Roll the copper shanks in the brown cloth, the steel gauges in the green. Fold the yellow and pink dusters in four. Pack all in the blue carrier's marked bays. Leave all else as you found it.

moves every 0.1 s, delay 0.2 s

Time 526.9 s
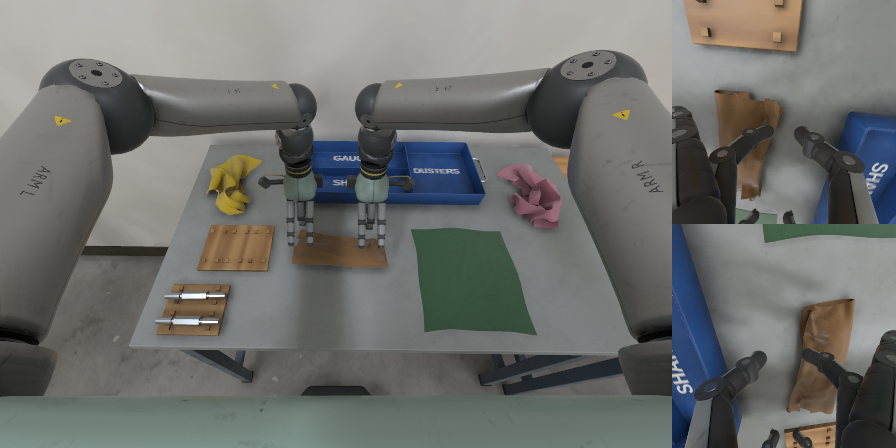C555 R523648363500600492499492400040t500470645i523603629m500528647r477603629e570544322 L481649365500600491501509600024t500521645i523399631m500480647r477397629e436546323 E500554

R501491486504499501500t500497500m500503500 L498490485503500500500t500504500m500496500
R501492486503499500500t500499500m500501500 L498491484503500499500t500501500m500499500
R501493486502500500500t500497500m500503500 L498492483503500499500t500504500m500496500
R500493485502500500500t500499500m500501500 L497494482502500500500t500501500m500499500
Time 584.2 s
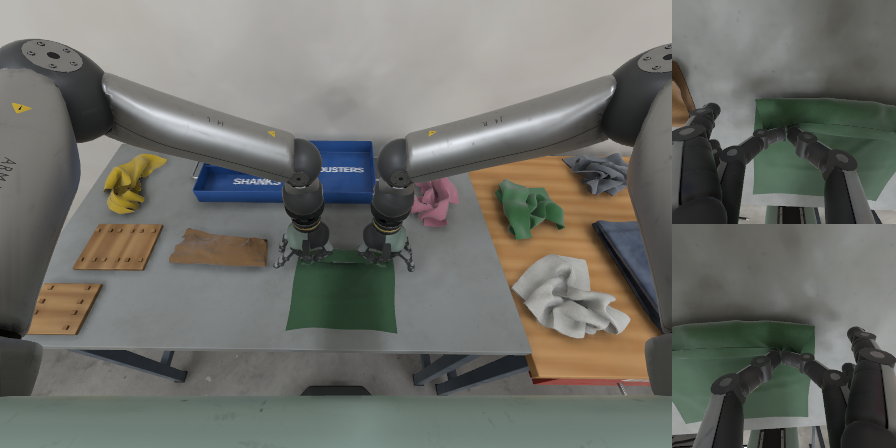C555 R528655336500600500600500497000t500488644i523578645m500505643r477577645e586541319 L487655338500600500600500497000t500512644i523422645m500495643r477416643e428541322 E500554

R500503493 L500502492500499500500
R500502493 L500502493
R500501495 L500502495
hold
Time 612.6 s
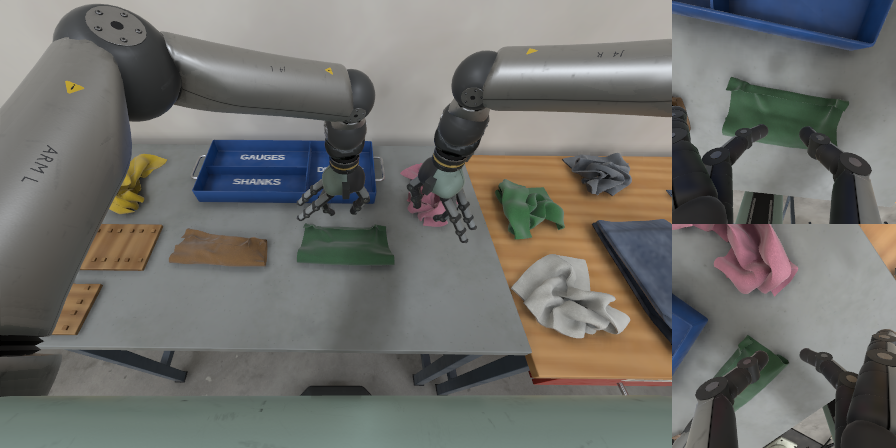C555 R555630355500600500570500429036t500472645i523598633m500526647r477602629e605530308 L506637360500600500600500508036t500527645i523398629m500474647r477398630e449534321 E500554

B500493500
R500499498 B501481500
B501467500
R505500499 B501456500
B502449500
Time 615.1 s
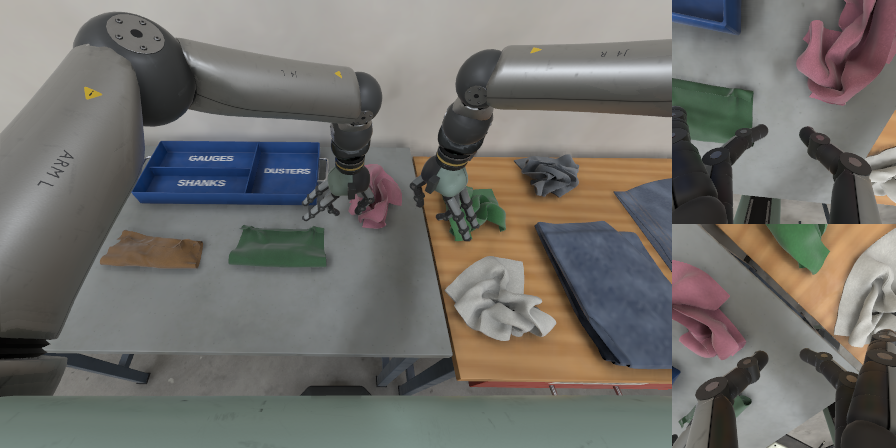C555 R558630356500600500570500429036t500472645i523598633m500526647r477602629e606530307 L510638361500600499600500508036t500527645i523398629m500474647r477398630e454537322 E500554

R512498507 L521509505501500499500
R505498504 L511504502
hold
hold
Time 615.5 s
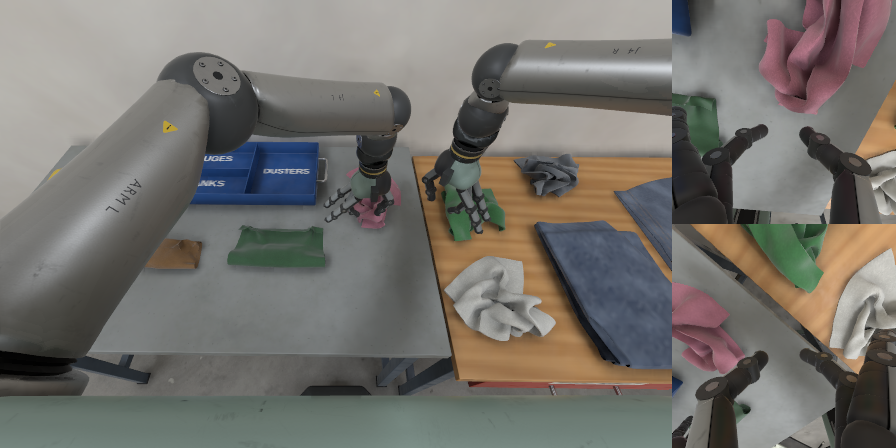C555 R565630361500600500570500429036t500472645i523598633m500526647r477602629e607530306 L522645364501600500600499508036t500527645i523398629m500474647r477398630e468544319 E500554

hold
R498500501500502500500 L497499497
R497502505500504500500t500499500m500501500 L494498495500499500500
R493503511500507500500 L489497492500498500500
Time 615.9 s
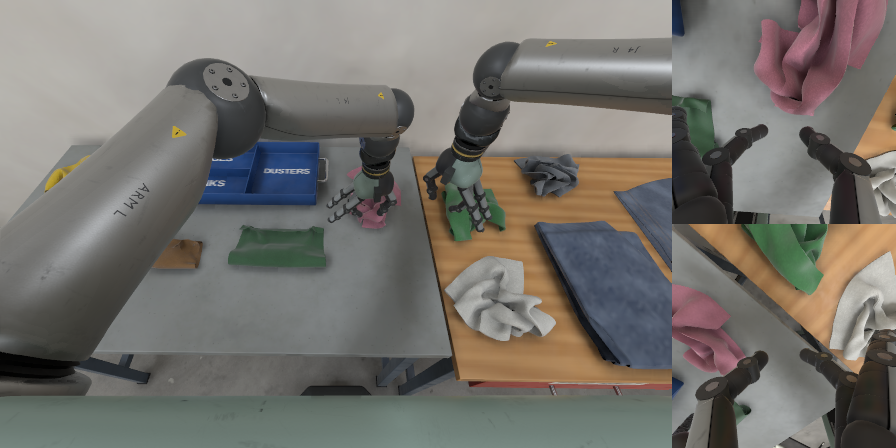C555 R566630361500600500570500429036t500472645i523598633m500526647r477602629e608530306 L524645365502600500600498508036t500527645i523398629m500474647r477398630e470544319 E500554

R490505516500511500500 L485496489
R488507520500514500500t500499500 L482496486500498500500
R487509522500516500500m500501500 L481496484500497500500
R487509524501517500500 L480495483500497500500
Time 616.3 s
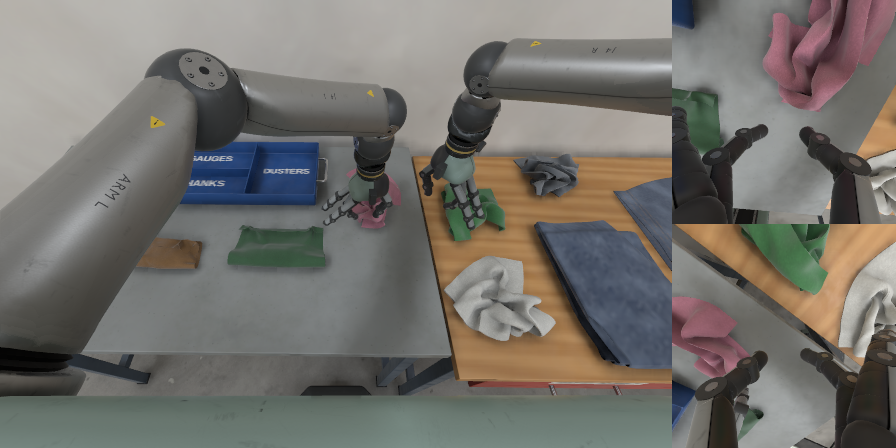C555 R564632366500600500562500422037t500472645i523598633m500527647r477602629e603532310 L520644362502600500600498510036t500527645i523398629m500474647r477398630e463542320 E500554

R487510524501517500500t500499500 L479495483499497501500
R487512523500517500500 L480495483499497501500
R486513522500516499500 L481496482500496501500
R485516521501516499500 L480496482500495500500
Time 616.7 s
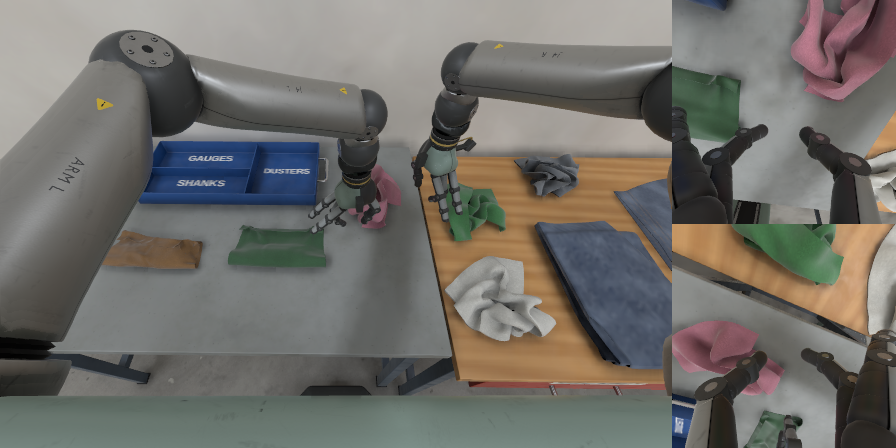C555 R559636377500600500541500409038t500471645i523598633m500527647r477603629e592538316 L512643355501600501599499514036t500527645i523398629m500474647r477398630e452539322 E500554

R485520520502516500500 L480496481499493500500
R485525519502516500500 L480497480499491500500
R486527518502515500500 L481497480500491500500
R488524515502512500500 L484498484500492500500
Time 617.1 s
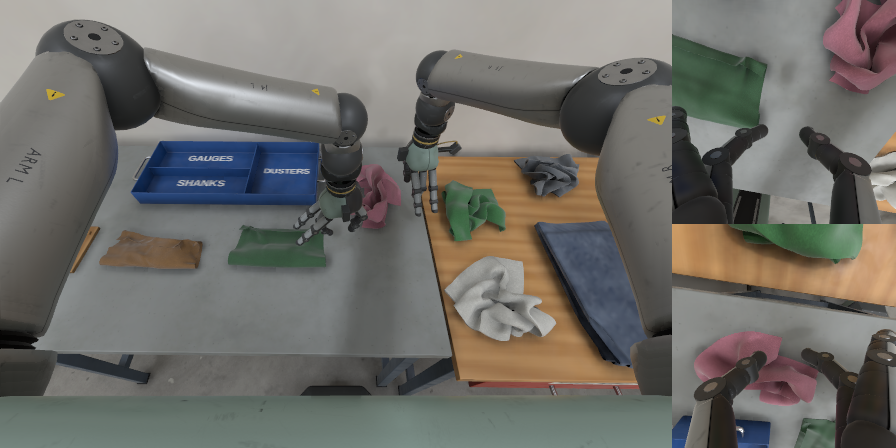C555 R553644387500600500517500401039t500471645i523598633m500528647r477603629e578547321 L504641348501600500598499522036t500527645i523398629m500474647r477398630e441537322 E500554

R491516510501509500500 L489498488500494500500
R496507504 L495499493
L499499497499499501500
hold
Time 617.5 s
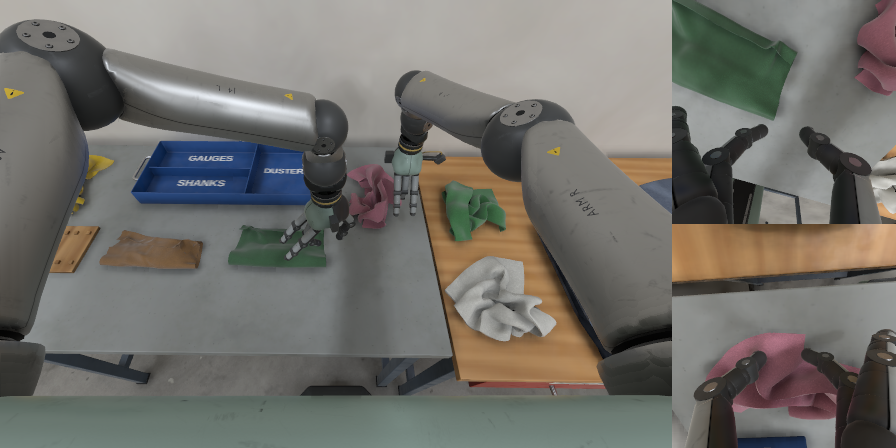C555 R549655394500600500498500400039t500471645i523598633m500528647r477603629e559559322 L497640341501600501594499534036t500527645i523398629m500474647r477398630e433537321 E500554

L501499499500500500500
hold
hold
R499498496
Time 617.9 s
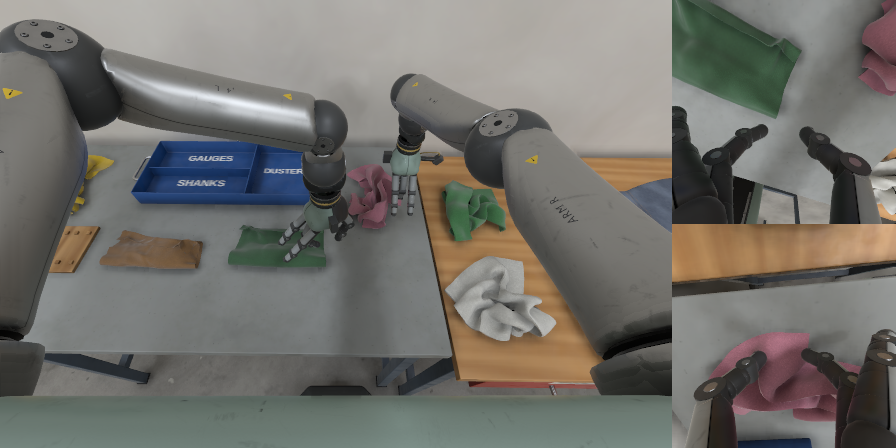C555 R548655395500600501497501400039t500471645i523598633m500528647r477603629e557561322 L497640341500600500594500534036t500527645i523398629m500474647r477398630e433537322 E500554

hold
R501499495
R501498494 L501500499
R501498494
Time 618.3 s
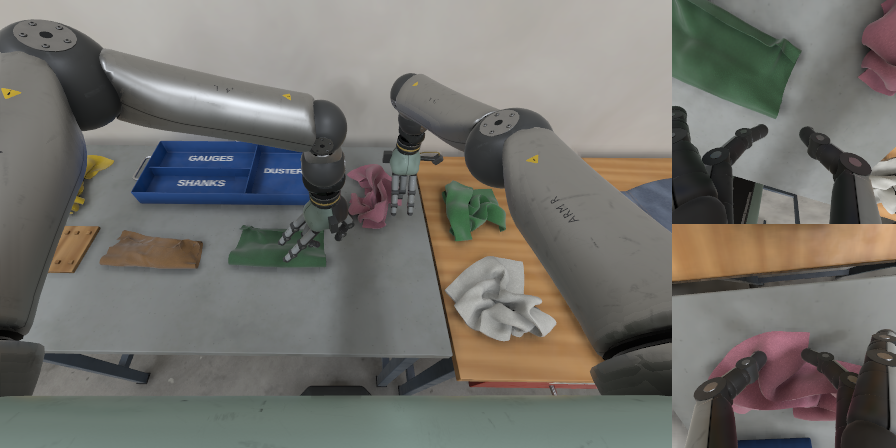C555 R548655395500600501497501400039t500471645i523598633m500528647r477603629e557560322 L497640341501600500594499534036t500527645i523398629m500474647r477398630e433537322 E500554

hold
hold
hold
R502502497501501499500
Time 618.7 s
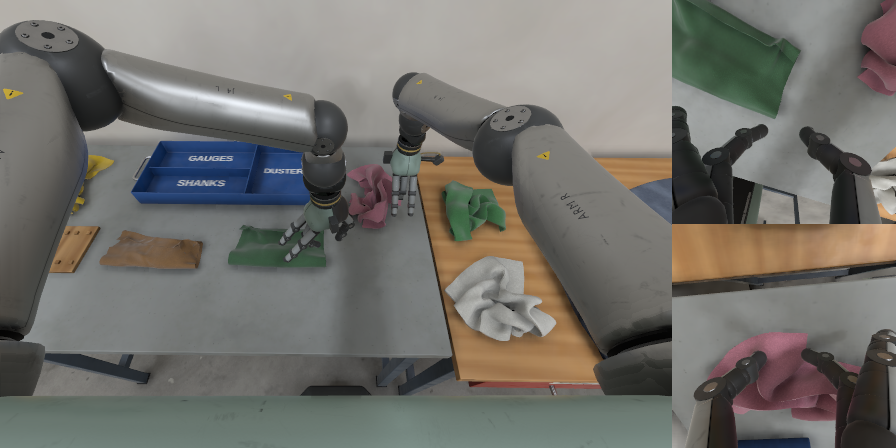C555 R548655394500600501497501400039t500471645i523598633m500528647r477603629e559559322 L497641341501600500594499534036t500527645i523398629m500474647r477398630e433537322 E500554

R504506498501502499500
R505508498501502500500
R504506498
R504503498500501500500
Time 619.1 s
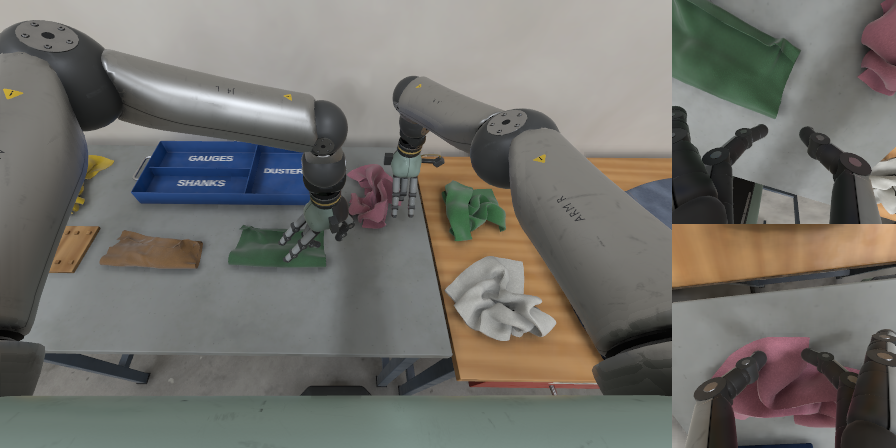C555 R549657395501600502495502400039t500471645i523598633m500528647r477603629e559561322 L497641341501600500594499534036t500527645i523398629m500474647r477398630e433537322 E500554

hold
hold
hold
R500500496
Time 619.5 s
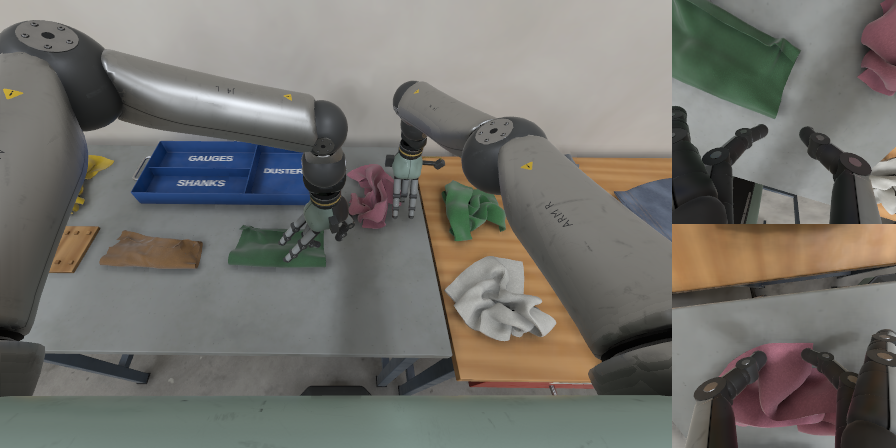C555 R550659395500600502494502400039t500471645i523598633m500528647r477603629e557563322 L497641341501600500594499534036t500527645i523398629m500474647r477398630e433537322 E500554

R500502496
R500504495
R500504495
R501503496
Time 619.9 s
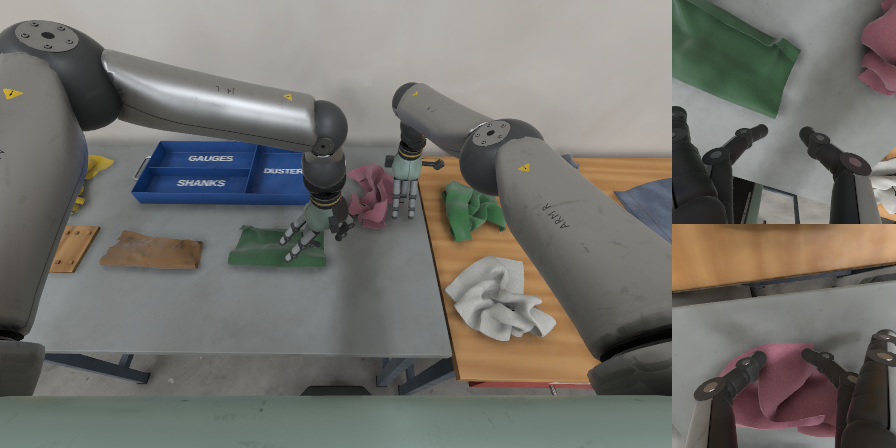C555 R550660395500600502494502400039t500471645i523598633m500528647r477603629e556564322 L497641341501600500594499534036t500527645i523398629m500474647r477398630e433537322 E500554

R500502496
hold
hold
Rm500501500
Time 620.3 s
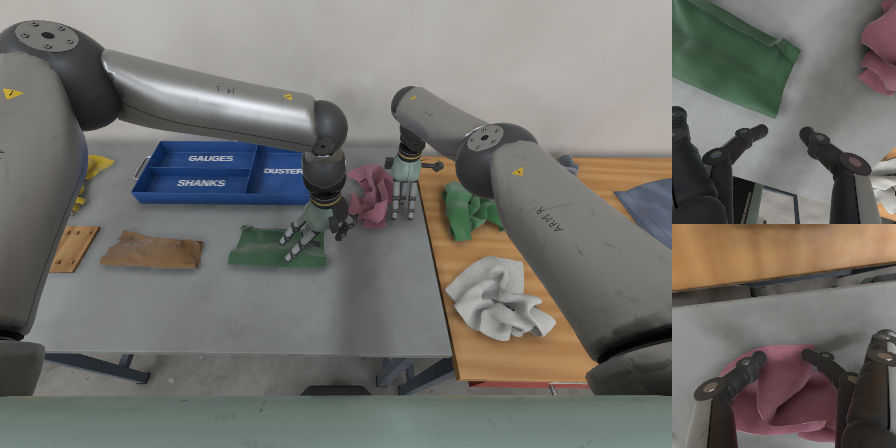C555 R550661395501600502494502400039t500471645i523598633m500527646r477603629e555565322 L497641341501600500594499534036t500527645i523398629m500474647r477398630e433538322 E500554

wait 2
R501501496m500501501
R501502496
R502502496m500501501
R502503496
Rm500502501
Rt500499500
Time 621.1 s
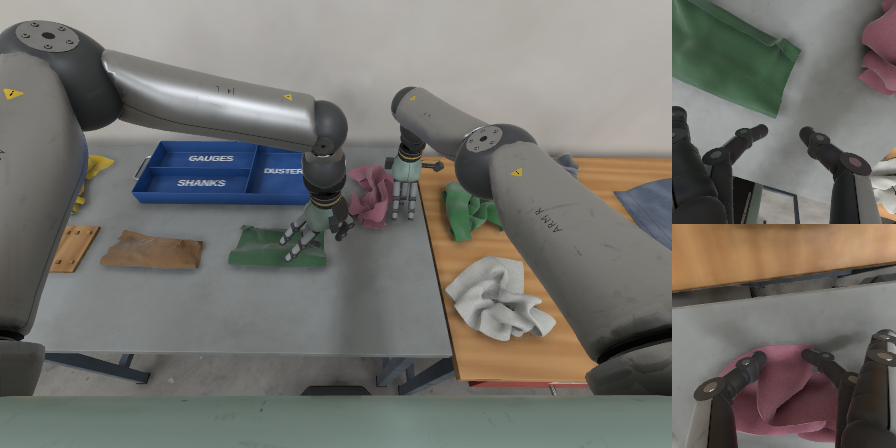C555 R551661395500600502494502400039t500471645i523598633m500527646r477603629e555565322 L497641341501600500594499534036t500527645i523398629m500474647r477398630e433538322 E500554

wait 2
Rt500502499m500498500
R501503496500499500500t500507498i500502498m500491498r500497503
R501503496500498500500t500512497i500499501m500483495r500495504
R501502496501498500500t500515496i500496503m500479493r500494505
Rt500513497i500495504m500483495r500494505
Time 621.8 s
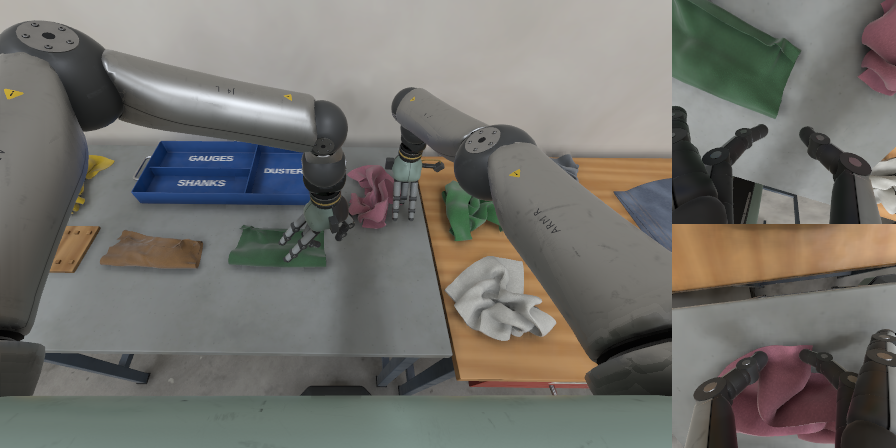C555 R551661395500600502495502400031t500474644i523598633m500523645r477601630e555566322 L497641341501600500594499534036t500527645i523398629m500474647r477398630e433538322 E500554

R501500496500499500500t500511498i500494504m500489497r500494505
Rt500506500i500494504m500496501r500493505
R499499496500498500500t500503501i500496503m500501502
Rt500499501i500502499m500504503r500499500
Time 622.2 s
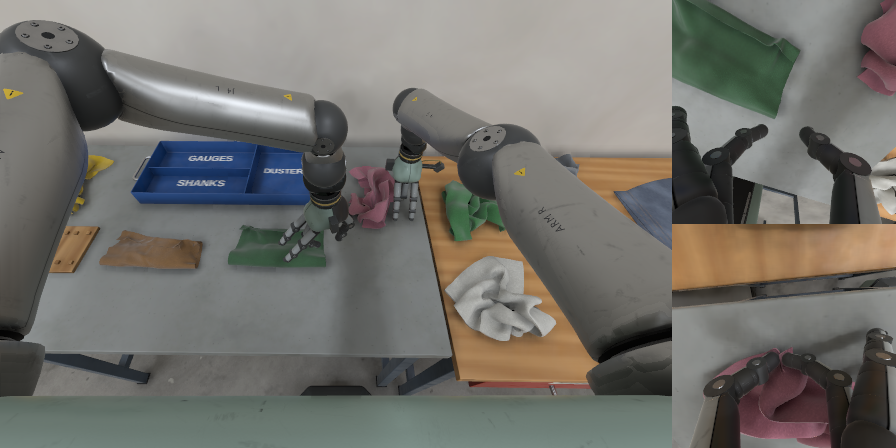C555 R551662395500600502497502400001t500487641i523592638m500505640r477594636e556566321 L497641341500600500594499534036t500527645i523398629m500474647r477398630e433537322 E500554

R500499496500499500500t500496502i500509493m500508504r500507494
R500500496500499500500t500493503i500510492m500511505r500511492
R500500496500499500500t500494503i500508493m500508504r500508494
R500500496500499500500t500494503i500507494m500508504r500506496
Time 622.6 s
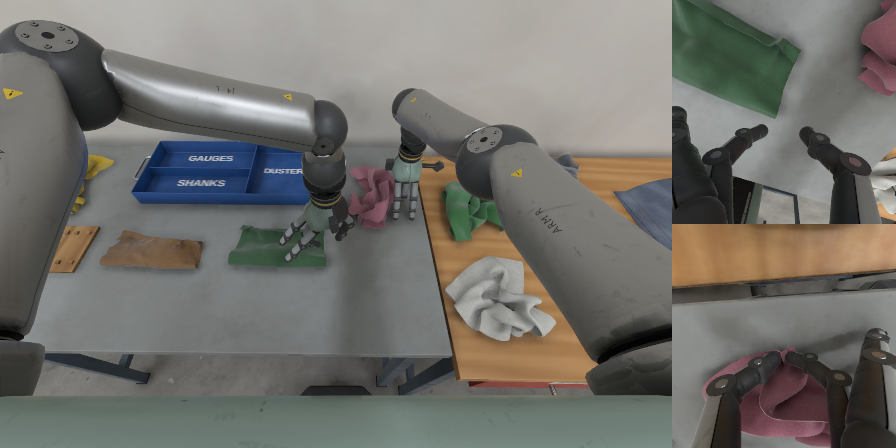C555 R551662396500600502499502400005t500487642i523594637m500509643r477594635e555566321 L497640341501600500594499534036t500527645i523398629m500474647r477398630e433537322 E500554

R501501496500498500500t500497502i500506494m500505503
Rt500501500m500500501
R501502496500499500500t500506498i500502498m500492497r500496503
R500502496500499500500t500512495i500499501m500484493r500494505 L500499499
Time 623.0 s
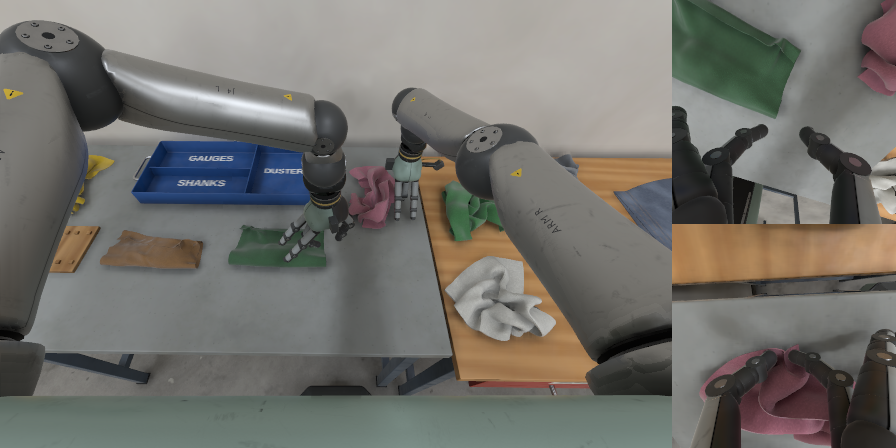C555 R551661396500600502501502400012t500483644i523598633m500512645r477602630e555565322 L497641341501600500594499534036t500527645i523398629m500474647r477398630e433538322 E500554

R500502496500499500500t500514495i500496503m500482492r500494505
R500500495500499500500i500495504r500494505
R500500495500498500500i500495504r500494505
Rt500511496i500495504m500486494r500493505
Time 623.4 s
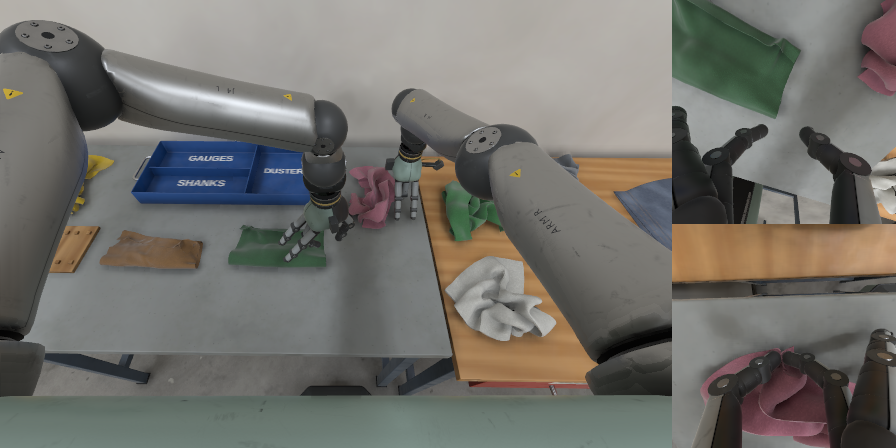C555 R551662396500600502503502400000t500488643i523595636m500505643r477597634e555566321 L497640341501600500594499534036t500527645i523398629m500474647r477398630e433537322 E500554

Rr500493504
Rr500496503
Rm500485493r500495503
Rr500495503
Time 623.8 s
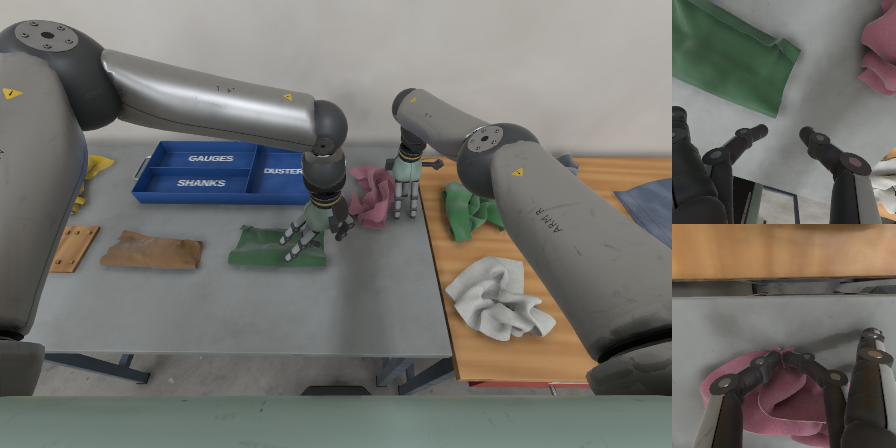C555 R551662396500600503504503400000t500488643i523589640m500506643r477588640e556565322 L497640341501600500594499534036t500527645i523398629m500474647r477398630e433537322 E500554

Rr500498501
Rt500511495r500498501
Rr500498501
hold
Rr500498501
hold
Rr500498501
R501494494499499500500 L497499498500499500500
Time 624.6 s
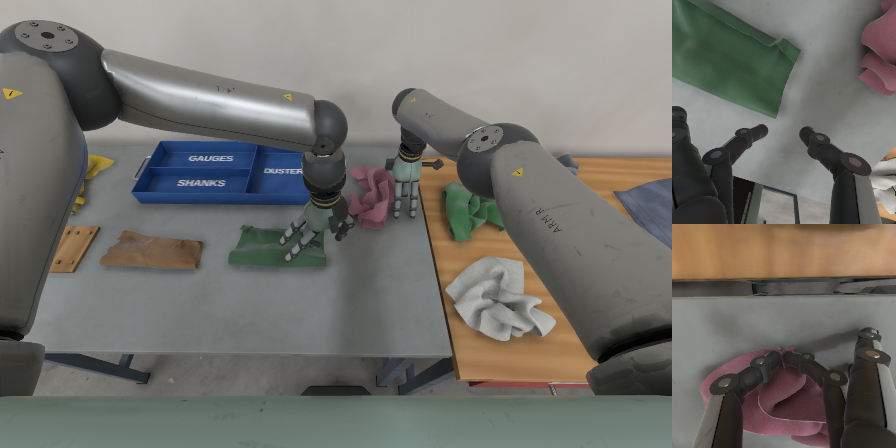C555 R551662396500600503504503400000t500488643i523588641m500505643r477583643e556565322 L497640341501600500594499534036t500527645i523398629m500474647r477398630e433537322 E500554

R500482492499498500500 L493497496500497500500
R499471489499497500500 L489496494500495500500
R499465485498497500500r500499500 L487495493500494501500
R499470480498496500500 L488496493500494501500
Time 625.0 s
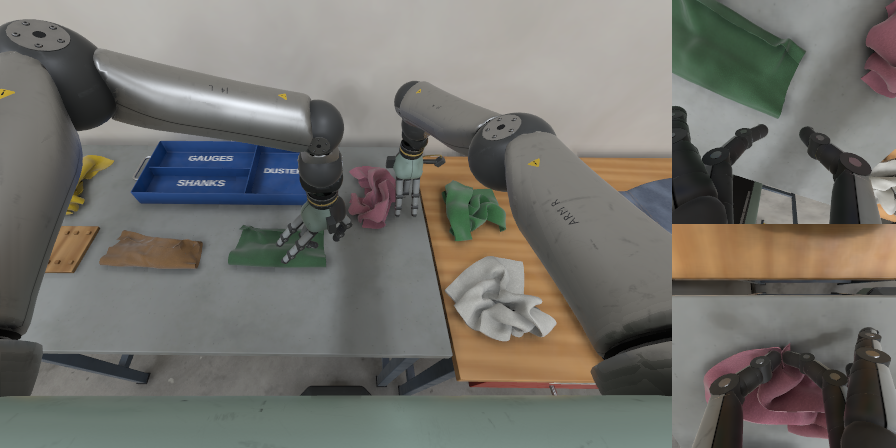C555 R550657395500600502506502400000t500488643i523588641m500505644r477581644e559562322 L495640340501600500593499537036t500527645i523398629m500474647r477398630e431537321 E500554

R499479477499496500500r500499500 L490497494500494500500
R499485474499496500500r500498501 L492498496500495500500
R499486470499496500500 L492498496500495500500
R499487466500495500500t500512495r500498501e531485492 L493498496500496500500
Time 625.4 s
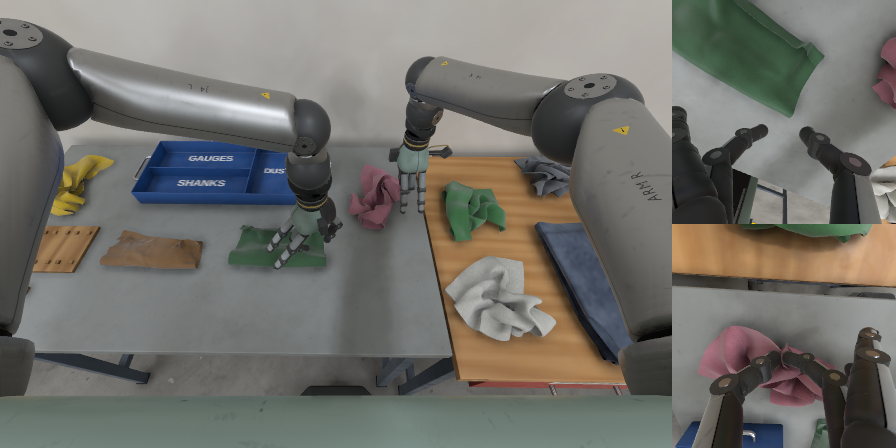C555 R550646387500600500512500401000t500488643i523588641m500505644r477580644e574550322 L490639338500600500589500546036t500527645i523398629m500474647r477398630e426537321 E500554

R498489462500495500500 L493498496500496500500
R498490462499495500500e523488491 L493499496500496500500
R499493461499495500500e521487490 L493500497500495500500
R499494461499496500500m500484492e520488490 L494498499500495500500
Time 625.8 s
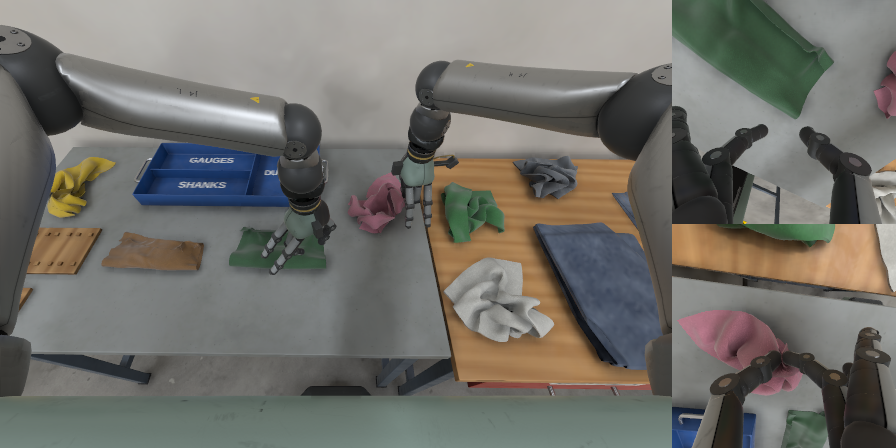C555 R549642372500600500519500402000t500488643i523588641m500505644r477578645e589545318 L487640337500600500586500551036t500527645i523398629m500474647r477398630e423537320 E500554

R499495462499496500500 L494497498500496500500
R499498462499495500500 L494499498500496500500
R498500462499495501500 L494498499500495500500
R498502458499495501500 L494498499500495500500
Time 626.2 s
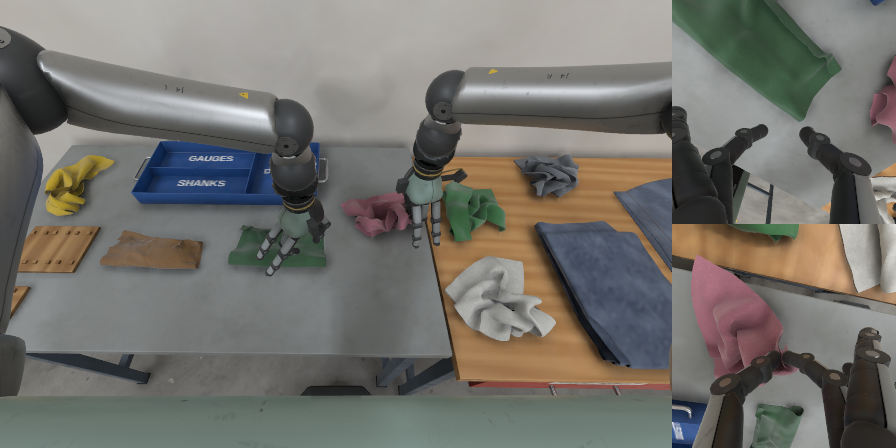C555 R549639356501600500526500403000t500488644i523588641m500505644r477578645e599539313 L484638336500600500582500557036t500527645i523398629m500474647r477398630e420537319 E500554

R499503456500494500500 L494498499500494500500
R499503456500494500500e510501493 L494498499500494500500
R499504456499494500500e511500493 L494498499500494500500
R499503460499495500500 L494498499500495500500
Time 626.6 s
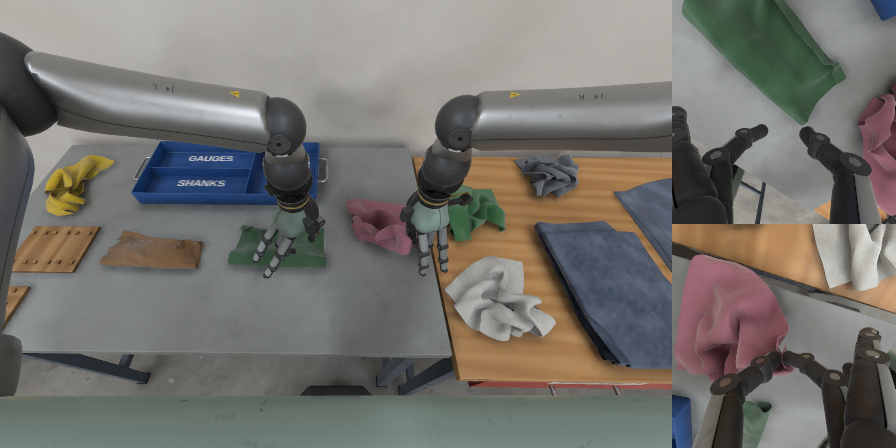C555 R548640338500600500534500406000t500488644i523588641m500505644r477578645e607539309 L482637336500600500577500564036t500527645i523398629m500474647r477398630e417537318 E500554

R499503464500495500500 L495498499500496500500
R499503472500496500500 L496498499500497500500
R499502480499498500500 L497499499500497500500
R499501489499499500500
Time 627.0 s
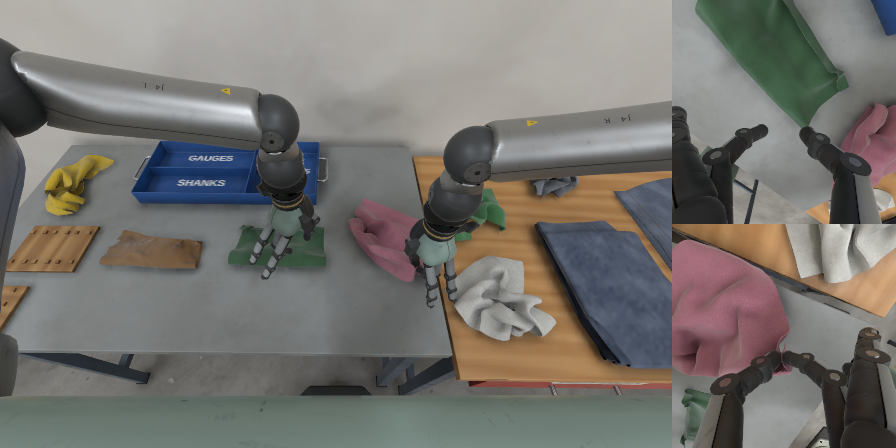C555 R547642322500600500541500409000t500488644i523588641m500505644r477578645e611539306 L480636337500600500572500569036t500527645i523398629m500474647r477398630e415537318 E500554

R500500495
hold
hold
R499499499
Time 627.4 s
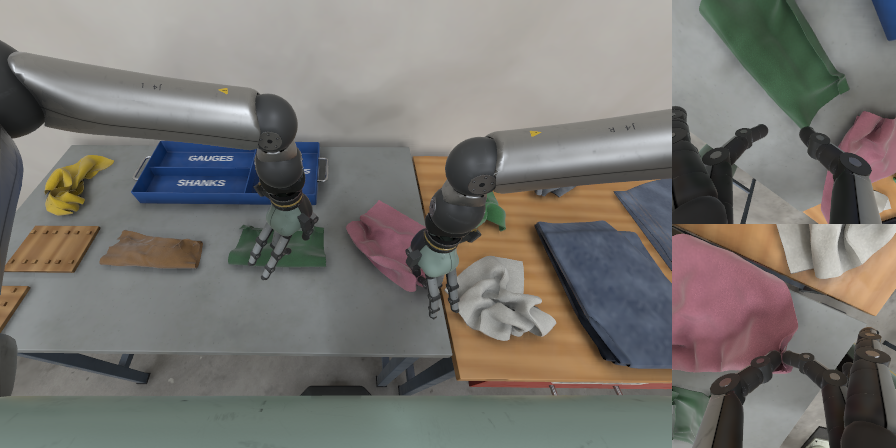C555 R547642318500600499542499409000t500488644i523588641m500505644r477578645e612540305 L479636337500600500571500571036t500527645i523398629m500474647r477398630e414537318 E500554

hold
hold
R499500501
R499500502
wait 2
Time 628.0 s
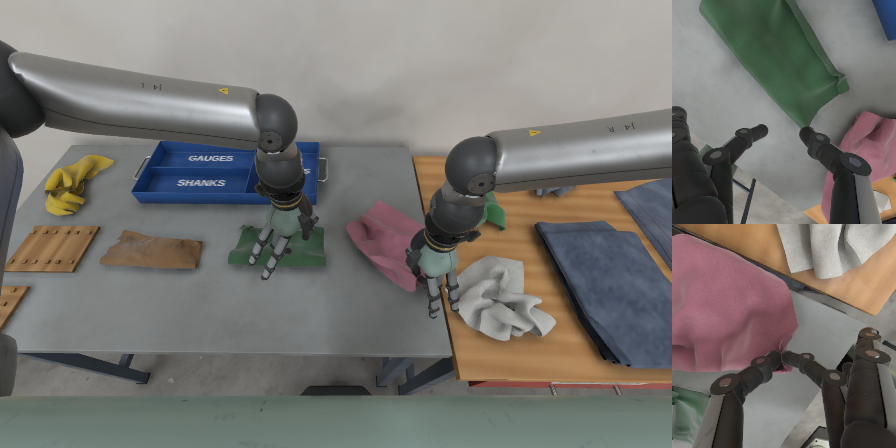C555 R547642318500600499542499409000t500488644i523588641m500505644r477578645e612540306 L479636337500600500571500570036t500527645i523398629m500474647r477398630e414537318 E500554

hold
R499499498 L500499499500501500500
R498499497 L500499500500503500500
R496499495501499500500 L500499501500505500500
R495499494500498500500 L500498501500507500500e506496501
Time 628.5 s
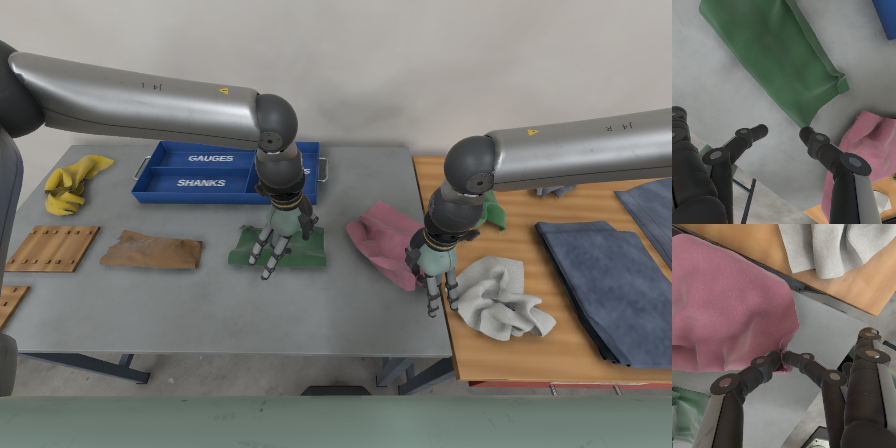C555 R547642319500600499542499409000t500488644i523588641m500505644r477578645e612540306 L479636337500600500571500570036t500527645i523398629m500474647r477398630e414537318 E500554

R493498493500498500500 L501498502500510500500
R492498491 L502498503501512500500
R491498490500498500500 L502498504501513500500
R491497490500497500500 L501497505500514500500t500501500m500499500
